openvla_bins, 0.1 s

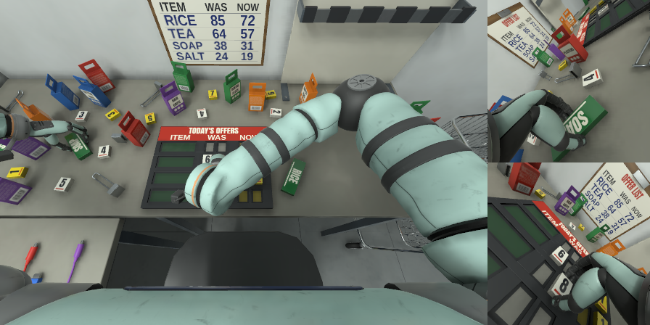R -66 36 514, 0 45 89, -1 -89 45, 32, tips 13 15 104, 17 59 105, 4 60 105. L -516 -60 576, 0 45 89, -72 62 -31, 33, tips 12 -13 105, 18 -58 105, 4 -59 105. Base. Head 0 54. Camera 502, 0 -45 -89

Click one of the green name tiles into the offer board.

128 128 128 128 128 128 56 128 128 128 128 128 128 128 128 128 128 128 128 128 128 128 56 128 128 128 129 129 128 128 129 128 128 128 128 128 128
